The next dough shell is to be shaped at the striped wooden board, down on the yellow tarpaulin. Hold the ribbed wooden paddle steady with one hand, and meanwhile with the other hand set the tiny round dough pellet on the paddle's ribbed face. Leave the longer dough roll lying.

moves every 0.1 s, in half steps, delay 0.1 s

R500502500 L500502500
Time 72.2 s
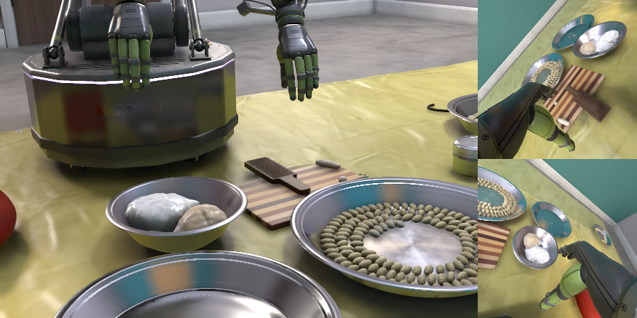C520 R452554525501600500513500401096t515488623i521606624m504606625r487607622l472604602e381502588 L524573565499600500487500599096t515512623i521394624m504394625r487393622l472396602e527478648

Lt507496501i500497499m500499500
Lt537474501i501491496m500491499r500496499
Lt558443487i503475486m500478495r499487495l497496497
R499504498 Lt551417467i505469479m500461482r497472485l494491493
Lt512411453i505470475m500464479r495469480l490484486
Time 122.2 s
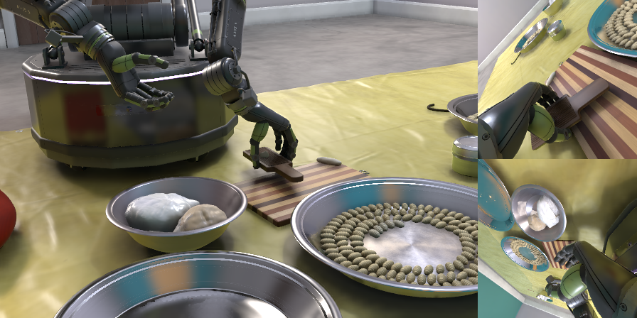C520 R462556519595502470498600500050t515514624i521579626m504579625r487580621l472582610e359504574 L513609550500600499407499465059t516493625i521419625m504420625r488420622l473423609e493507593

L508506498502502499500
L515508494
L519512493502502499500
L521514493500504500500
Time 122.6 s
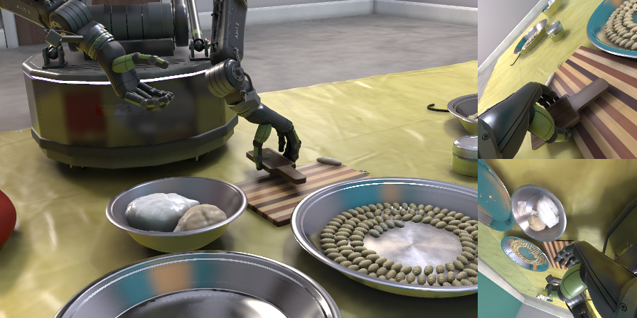C520 R462556519595502470498600500050t515514624i521579626m504579625r487580621l472582610e359504574 L515610549500600500406500465059t516493625i521419625m504420625r488420622l473423609e494506591

L515516494
L510516497
L501514497
L500512500t499483499m501506499r499503499
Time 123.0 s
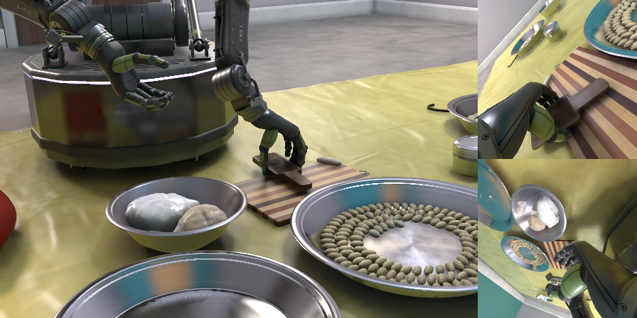C520 R462556519595502470498600500050t515514624i521579626m504579625r487580621l472582610e359504574 L518613548500600500406500467059t516493625i521419625m504420625r488420622l473423609e493505586

L500510500
hold
hold
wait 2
L500508500
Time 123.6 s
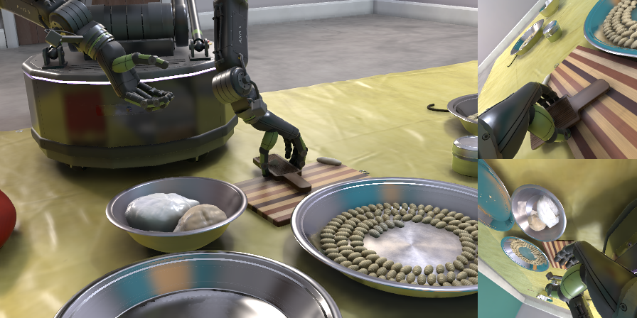C520 R462556519595502470498600500050t515514624i521579626m504579625r487580621l472582610e359504574 L518614548500600500406500467059t515493625i521419625m504420625r487420621l473423609e492504583

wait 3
Lt500491500i500504500m500503500r500501500
Lt501500500i500500501m500501500r500500501
Lt500502500i500498500m500498500r500498500l500498500
Lt500504500i500495500m500495500r500496500l500495500
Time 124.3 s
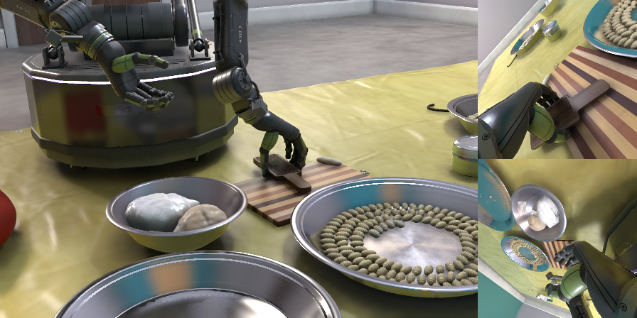C520 R462556519595502470498600500050t515514624i521579626m504579625r487580621l472582610e359504574 L519614548500600500406500467060t514495624i521419625m504420625r487420622l473423609e492504582

Lt500509500i500485500m500486500r500485499l500487499
Lt500515499i500483499m500481500r500484500l500480496
Lt501516498i500483498m500479499r501487500
Lt500506499i500490499m500482499r501494500
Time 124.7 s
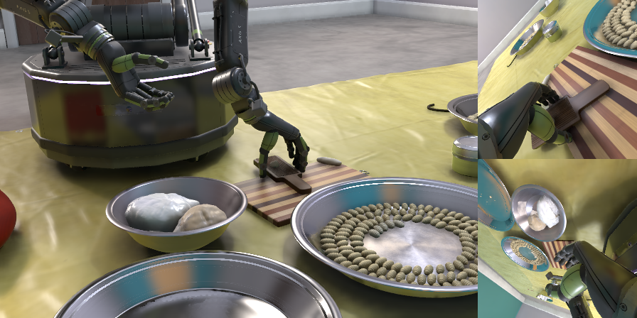C520 R462556519595502470498600500050t515514624i521579626m504579625r487580621l472582610e359504574 L518614548500600500406500467080t515504625i521407626m504410625r487407622l472410608e492503582

Lt500498500i500499500m500487499l500498499
Lt500494501i500503501m500494500
L499504498t500492502i500507501m500503501
Lt500487503i500508502m500510502
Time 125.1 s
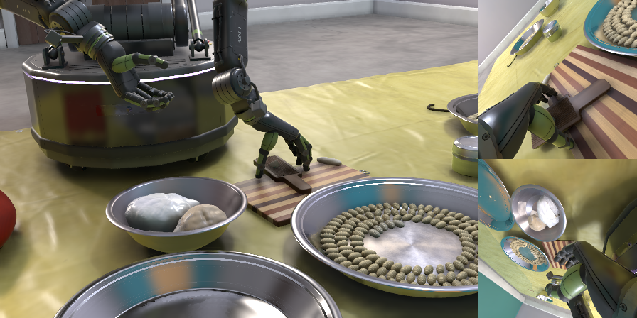C520 R462556519595502470498600500050t515514624i521579626m504579625r487580621l472582610e359504574 L518614548500600500406500467096t515508624i521400625m504391624r488402622l472401605e492503581

L500502500t500483503i500510502m500512502
L500494500
L501484502t501489501
L501474502i500502500m500502500r500505500l500505502
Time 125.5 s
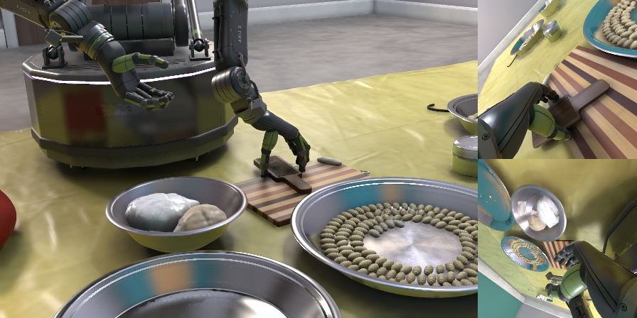C520 R462556519595502470498600500050t515514624i521579626m504579625r487580621l472582610e359504574 L518613548500600500406500467072t515494627i521410627m504402626r488402622l472401605e493504584

L501460502t500514497i500491498m500499499r500499500l499500500
L503442505m500498499r500499500l500499500
L504428512502506499500l500498499
L507422519502520499500t500505499i500497500l500499500
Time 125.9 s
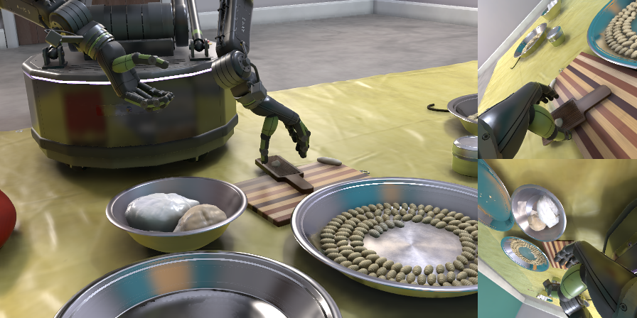C520 R462556519595502470498600500050t515514624i521579626m504579625r487580621l472582610e359504574 L518604549500600500406500467081t515500625i521405626m504403625r488402622l472402606e498507598

L509422527500532500500e558488594
L509428529500534500500l500498499e562480585
L508440528500530500500
L506458520500520500500
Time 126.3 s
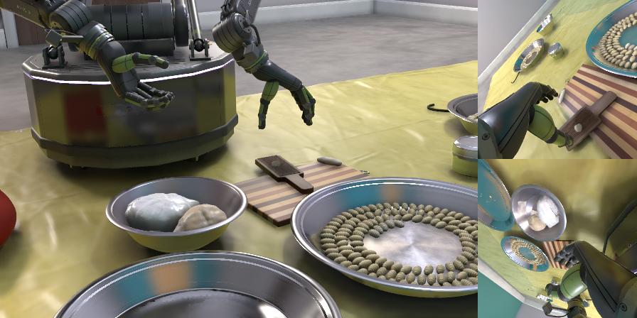C520 R462556519595502470498600500050t515514624i521579626m504579625r487580621l472582610e359504574 L520586554501600500401501486088t515505624i521401626m504402625r488402622l472402605e509505617

L504474512500512500500
L503490505
hold
hold
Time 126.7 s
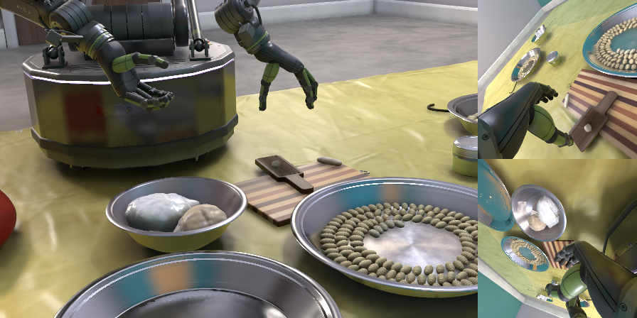C520 R462556519595502470498600500050t515514624i521579626m504579625r487580621l472582610e358504574 L521580557500600500400500496088t515505624i521402626m504402625r488402622l472401605e514502624

hold
hold
hold
hold
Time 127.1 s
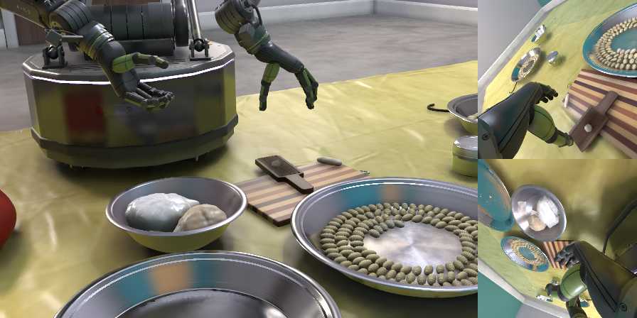C520 R462556519595502470498600500050t515514624i521579626m504579625r487580621l472582610e358504574 L521580557500600500400500496088t515505624i521402626m504402625r488402622l472401605e514502624

hold
hold
hold
hold
